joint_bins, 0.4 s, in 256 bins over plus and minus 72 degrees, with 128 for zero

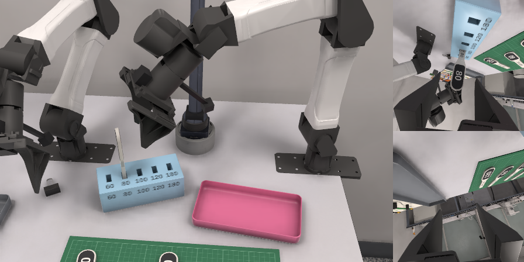R joints -18 -48 148 31 68 -10, 291 -317 113, 79 14 -60, -8 99 11, 75. L joints 75 -1 103 34 93 5, 169 -91 170, 23 -66 -72, 94 35 -2, 75. Camera 797 65 693, -77 -6 -63, -8 100 0

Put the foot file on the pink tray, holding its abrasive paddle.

128 128 128 128 128 128 255 128 129 127 128 128 128 255
